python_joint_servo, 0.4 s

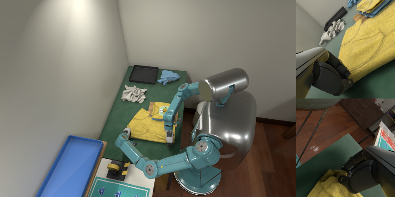R joints 58 10 -86 100 65 -62 -26, 285 98 23, 1 -4 -100, -36 93 -5, 0, tips 16 44 121, 22 56 125, 4 53 124. L joints 58 31 -55 61 90 -56 -56, 588 181 25, 4 -8 -100, -42 90 -9, 0, tips 16 -41 122, 20 -56 125, 5 -54 124. Torso joints 297. Base. Camera 164 594 1195, 30 -54 -78, -90 -43 -5
right.servo_j([1.005, 0.170, -1.495, 1.753, 1.137, -1.089, -0.455])
right.gripper.move(0.000)
right.move_thumb(0.016, 0.044, 0.121)
right.move_index(0.022, 0.056, 0.125)
right.move_middle(0.004, 0.053, 0.124)
left.servo_j([1.014, 0.545, -0.958, 1.070, 1.566, -0.972, -0.976])
left.gripper.move(0.000)
left.move_thumb(0.016, -0.041, 0.122)
left.move_index(0.020, -0.056, 0.125)
left.move_middle(0.005, -0.054, 0.124)
torso.move(0.297)
base.move(0.000, 0.000, 0.000)

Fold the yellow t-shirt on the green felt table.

right.servo_j([1.015, 0.131, -1.483, 1.755, 1.140, -1.100, -0.436])
right.move_thumb(0.020, 0.070, 0.107)
right.move_index(0.019, 0.034, 0.114)
right.move_middle(0.004, 0.045, 0.119)
left.servo_j([1.061, 0.582, -0.998, 1.129, 1.499, -1.032, -0.860])
left.move_thumb(0.019, -0.069, 0.108)
left.move_index(0.020, -0.034, 0.114)
left.move_middle(0.005, -0.045, 0.119)
